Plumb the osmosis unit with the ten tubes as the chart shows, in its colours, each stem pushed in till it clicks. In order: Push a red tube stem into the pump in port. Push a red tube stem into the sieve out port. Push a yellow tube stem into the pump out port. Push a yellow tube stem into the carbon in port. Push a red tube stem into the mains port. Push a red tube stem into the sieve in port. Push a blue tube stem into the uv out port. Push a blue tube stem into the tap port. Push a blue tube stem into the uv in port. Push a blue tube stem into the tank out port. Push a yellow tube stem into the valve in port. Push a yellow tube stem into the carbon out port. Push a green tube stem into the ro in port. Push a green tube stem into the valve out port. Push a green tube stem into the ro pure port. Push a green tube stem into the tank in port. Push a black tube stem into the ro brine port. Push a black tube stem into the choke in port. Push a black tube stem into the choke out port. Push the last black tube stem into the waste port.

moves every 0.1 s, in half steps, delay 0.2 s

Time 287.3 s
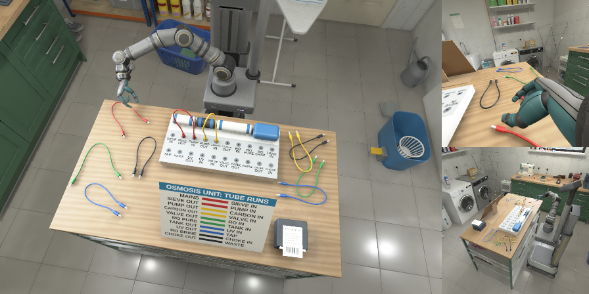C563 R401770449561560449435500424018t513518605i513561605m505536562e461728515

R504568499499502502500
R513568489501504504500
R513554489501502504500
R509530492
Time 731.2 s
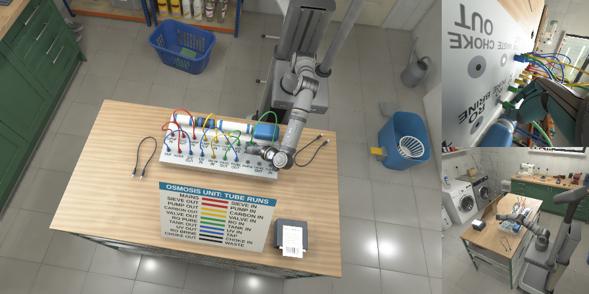C563 R541778399499560580400500499003t513528604i513549606m505538553e593718432

R500504500i503485494
R500508500
R498514499t503516494i503482493
R499516502t503519492i503480491
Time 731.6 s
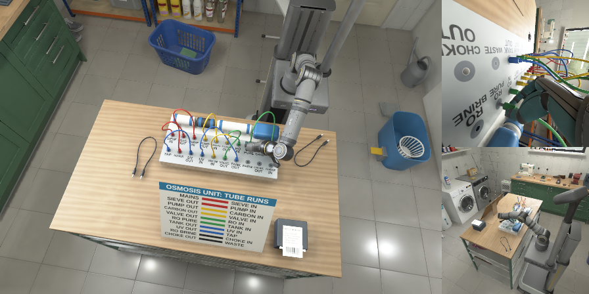C563 R540778398499574567400500499003t512528604i514549606m505538553e593710436

R500518500t505522491i505477490
R502520499t506524489i505475488
R504522499t507526488i506472486
R504522501t507528487i506471485
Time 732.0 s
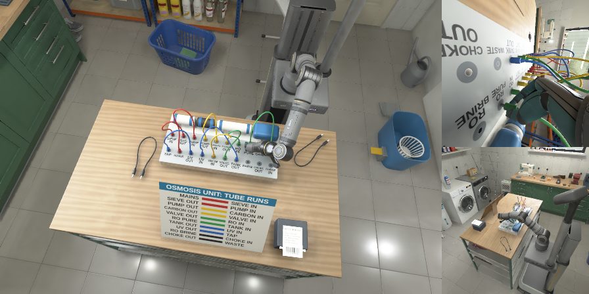C563 R540780398499574567400500499002t511529604i513549606m505538553e593711436

R503524503t507527487i506471484
R503526505t505526488i506470484
R502528507
R500526506
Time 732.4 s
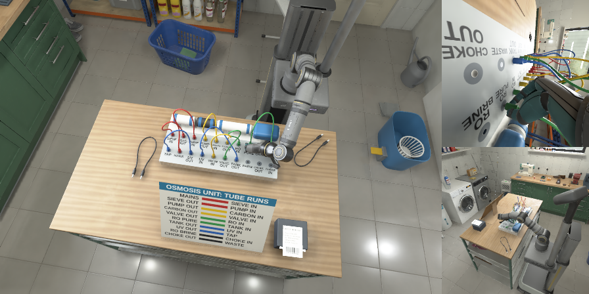C563 R541781398499575567400499499001t508530603i513550606m505538553e593712435

hold
R501518504
R501514502
R502508501
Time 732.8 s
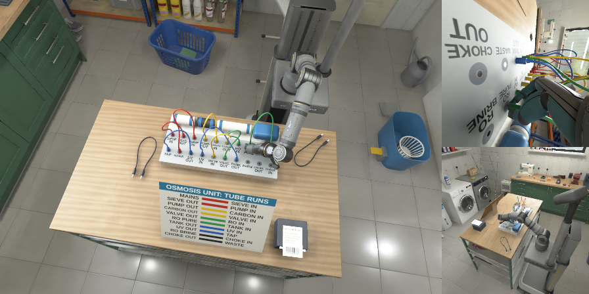C563 R541783398499575567400499499000t506531603i513549606m505538553e593712435

R500502500
R500500500
hold
hold
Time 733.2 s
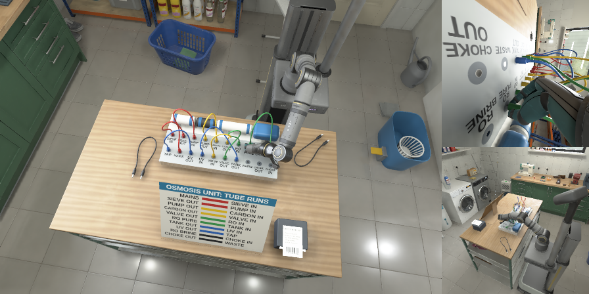C563 R540782398499574567400500499001t507530603i513549606m505538553e593712435

hold
R502500499t504514495i503484494
R502498499t499500500i500499500
R502496499t500499500i499501500
R500496500498500499500t500499500i499501500
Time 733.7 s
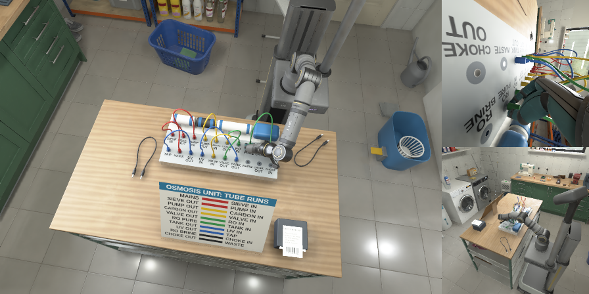C563 R541782398499574567400500499002t508529603i515550606m505538553e593712435

R499492502490500499500t500499499i499501499
R499490504479500500500t500498500i499501499
R499486502482500499500t502492500i499507499m500498503
R498484501t504493501m500500504
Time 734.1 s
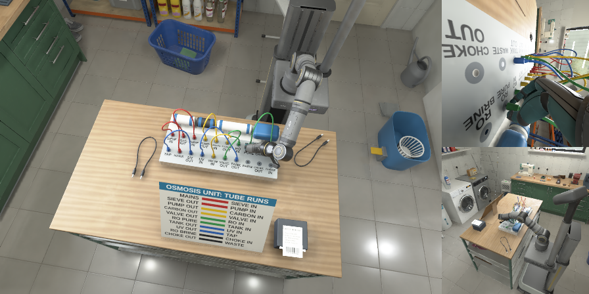C563 R541781398499578563400500499006t507527603i513552606m505538553e593709437

R498488499t504496501i500504500m500499506
Rm500500503
Rt502500500m500500502
Rm500500502
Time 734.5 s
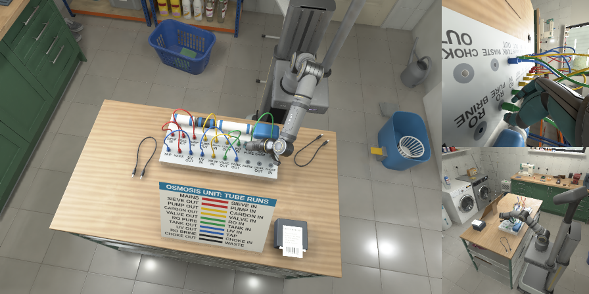C563 R541779398500581559400501499014t511521604i513558606m505537558e594706439

Rt501500500
Rt501502500i500496500m500500503
Rt500504500i500494500
Ri500494500m500500502
Rt500504500i501494500
Rt500503500i501494500
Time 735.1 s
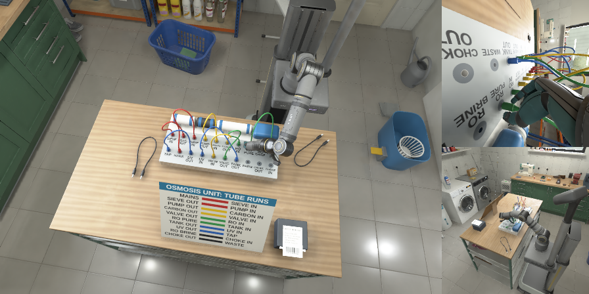C563 R541779398500581559400501499009t513524604i513554606m505537562e594706439

Rt500503501i501494500
Rt500501500i500499499
Rt500507497i501490496m500500499
Rt502516494i503482492m500500497
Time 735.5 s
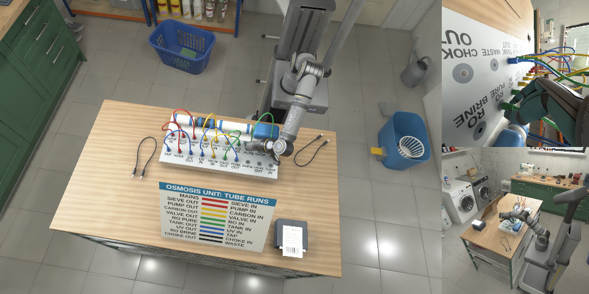C563 R541779398500581559400501499005t513526605i513550606m505537562e594706439

Rt502522491i504477489
Rm500500497
Rm500500497
hold
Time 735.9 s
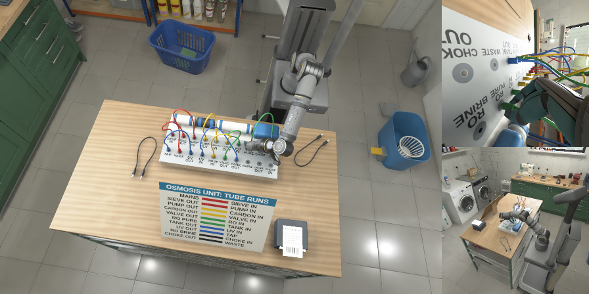C563 R540779398500581559400501499002t513528604i514548605m505537559e594706439

Rm500500497
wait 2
R500502500t503525489i504474486m500500498
R501504502t503526488i504473485m500500498e493498504
R499504502i505472485m500500498
R498506501498500499500t504526488m500501498
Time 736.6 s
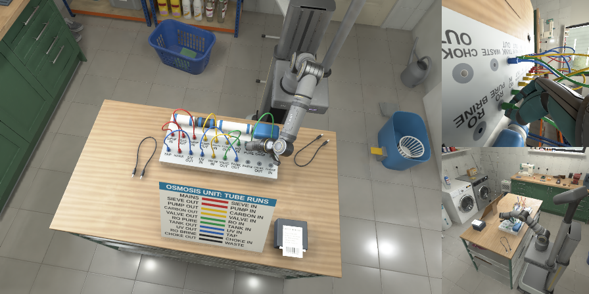C563 R541779398499581559400500499002t513528604i514548605m506537554e593706439

R498508499
R499510498
R501510498
R503512497
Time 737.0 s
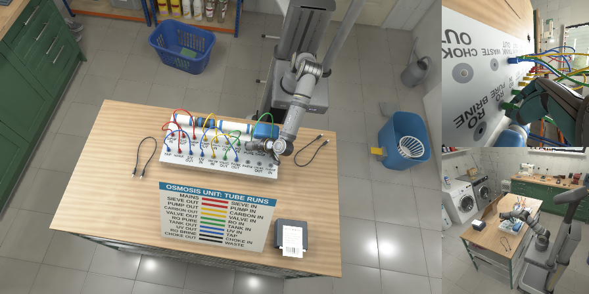C563 R540780398499581559400500499002t512529604i513548605m506538552e593706439

R504514499
R506516502
R503516503
R501516504
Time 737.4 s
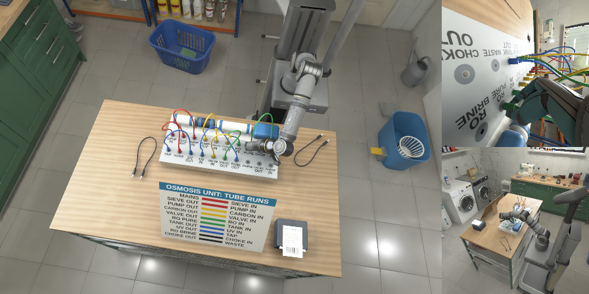C563 R541780398499581559400500499002t511529603i513548605m506538552e593706439

R499514502
R499514502
R500516500
R501518498
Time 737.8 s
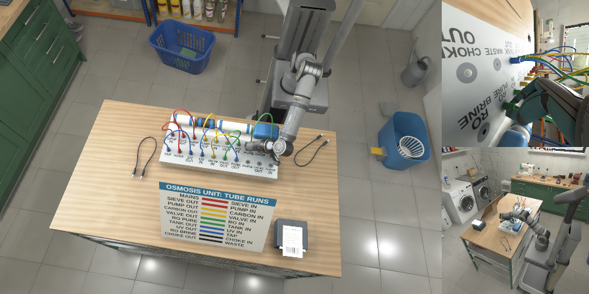C563 R541781398499581558400500499002t511529603i513548605m506538552e593706439

hold
R503520497
R504520499
hold
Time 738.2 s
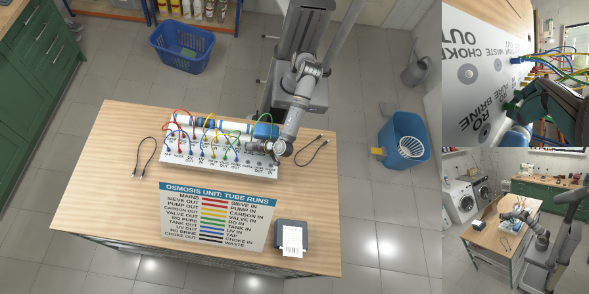C563 R541781398499581558400500499002t510529603i513548605m506538552e593707439

R502518501
R502516501
R500510500
R500504500
R500504500
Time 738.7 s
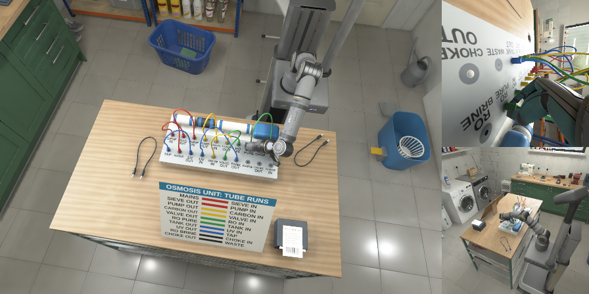C563 R541782398499581558400500499001t510530603i513549606m506538552e593707439

hold
Rt505524489
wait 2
Rt503513496i503485494
Rt501500500i500499500
Rt500499500i500501500
Rt500499500i499501500
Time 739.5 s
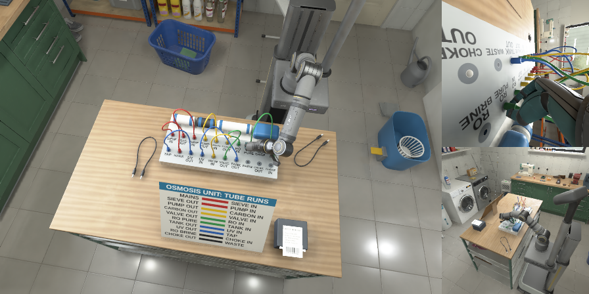C563 R541781398499581559400500499003t510529603i514550606m506538552e593707439

R498502499t501498500i500501500
Rt501497500i500502500
Rt501491500i500509499m500499504
Rt502492501m500499503
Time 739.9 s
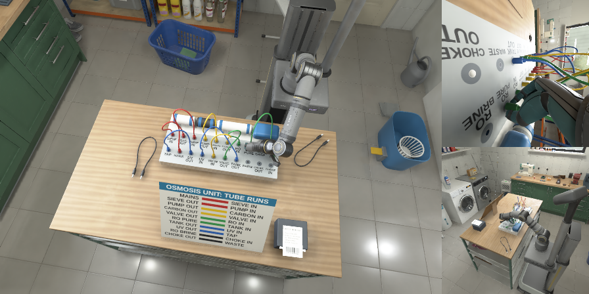C563 R541782398500581559400501499006t511526603i513552606m506538552e593707439

Rm500499506
Rt501498501i500502500m500499506
R499492496m500500505
R500482485496498501500m500500503
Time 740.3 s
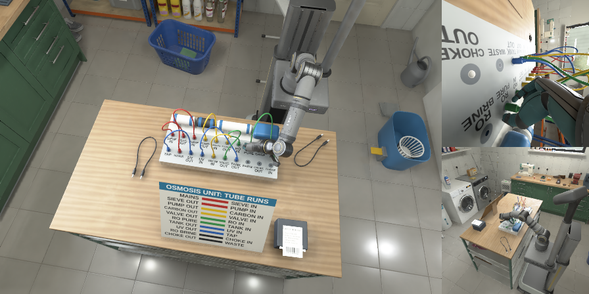C563 R541782398500581559400501499017t512518604i513560605m506536559e593707439

R504466472487494501500m500500502
R511452460478492498500
R523442455466492495500
R536436452455492491500
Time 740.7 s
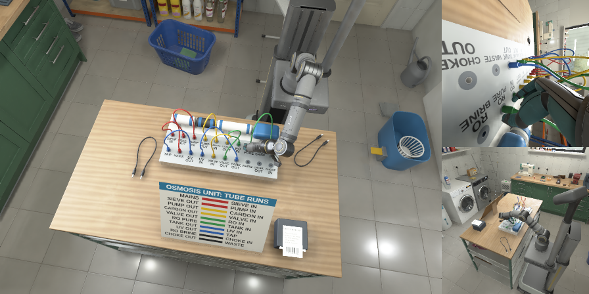C563 R541777394498584554400500496017t512519605i513560605m506536562e593705440

R545442459446490491500
R550450469442488492500
R551464483442488492500
R551474496443488490500
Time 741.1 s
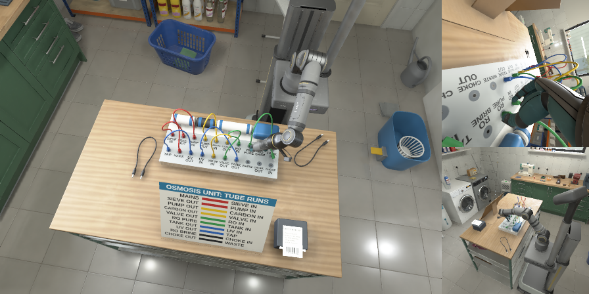C563 R548768385500597526401503489017t512519605i513560605m506536562e596695449

R549484503443488490500
R549490510442488492500
R547498517446488493500
R542506527450488492500
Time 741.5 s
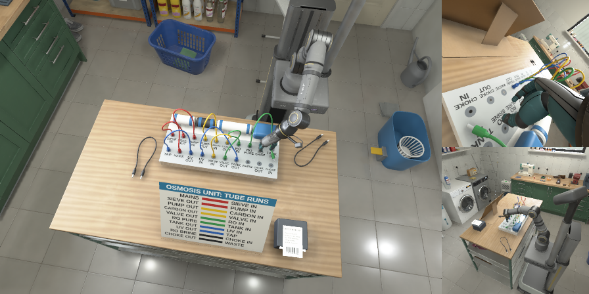C563 R558764384505599491402503481017t512519605i513560605m506536562e600685465

R533514530459490492500
R521518529467492493500
R510516522478494496500
R505510512
